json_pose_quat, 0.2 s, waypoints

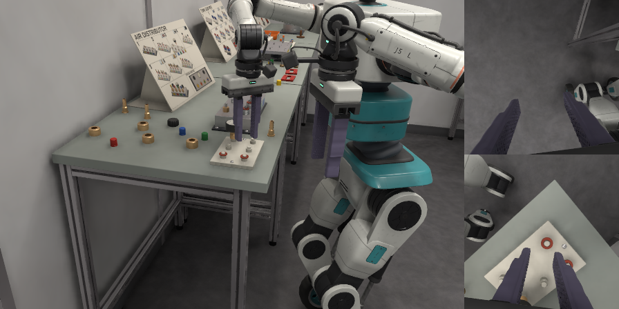R 387 58 944, -1 -1 -100, 95 30 -1, 36. L 300 401 1028, 0 0 -100, 0 -100 0, 68. Base. Camera 595 1098 1390, -15 -89 -43, -99 15 2
{"right": {"position": [0.387, 0.058, 0.944], "rotation": [0.000, 0.590, 0.807, -0.005], "gripper": 0.036}, "left": {"position": [0.300, 0.401, 1.028], "rotation": [0.001, 1.000, 0.000, 0.002], "gripper": 0.068}, "base": [0.000, 0.000, 0.000]}

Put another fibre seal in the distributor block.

{"right": {"position": [0.392, 0.069, 0.926], "rotation": [0.002, 0.590, 0.807, 0.001]}, "left": {"position": [0.299, 0.400, 1.028]}}
